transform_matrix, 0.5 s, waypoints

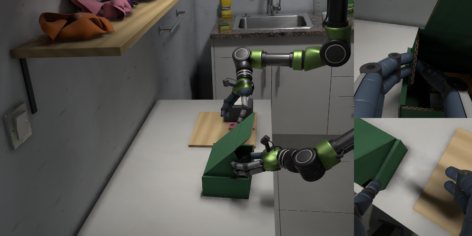R 439 -229 145, 41 27 -87, 31 -94 -14, 94, tips 0 -56 146, 12 55 147, -12 55 147. L 490 86 118, 92 -29 -26, -29 -96 4, 0, tips 0 9 144, 12 -6 145, -12 -7 146. Base. Camera 719 1266 822, -4 -91 -40, -99 8 -8
right matrix: 0.854 0.314 0.414 0.439 0.215 -0.939 0.269 -0.229 0.473 -0.141 -0.870 0.145; gripper: 0.094; thumb: 0.000 -0.056 0.146; index: 0.012 0.055 0.147; middle: -0.012 0.055 0.147
left matrix: 0.262 -0.291 0.920 0.490 -0.041 -0.956 -0.291 0.086 0.964 0.038 -0.263 0.118; gripper: 0.000; thumb: 0.000 0.009 0.144; index: 0.012 -0.006 0.145; middle: -0.012 -0.007 0.146
base: 0.000 0.000 0.000

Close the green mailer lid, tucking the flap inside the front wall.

right matrix: 0.913 0.295 0.281 0.526 0.083 -0.810 0.580 -0.164 0.399 -0.507 -0.764 0.144; gripper: 0.125; thumb: 0.000 -0.072 0.146; index: 0.012 0.071 0.147; middle: -0.012 0.071 0.147
left matrix: 0.265 -0.293 0.919 0.491 -0.043 -0.955 -0.293 0.085 0.963 0.038 -0.266 0.117; thumb: 0.000 0.000 0.140; index: 0.012 0.001 0.143; middle: -0.012 0.003 0.142
